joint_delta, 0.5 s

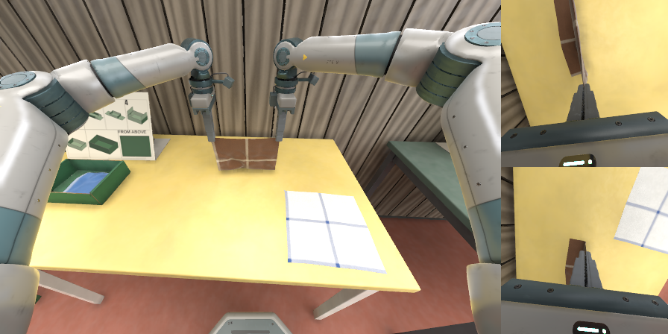R joints 114 21 -108 79 -67 86 -36, 682 -108 175, 1 0 -100, -100 -1 -1, 2. L joints 104 26 -90 81 101 -98 -34, 679 144 174, 1 0 -100, -100 0 -1, 2. Torso joints 554. Base. Head 0 41. Camera 141 0 506, 75 0 -66, 0 -100 0

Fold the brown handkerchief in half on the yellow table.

R493532492604480462567502 L477536500604491523565501 B500500500 E499500
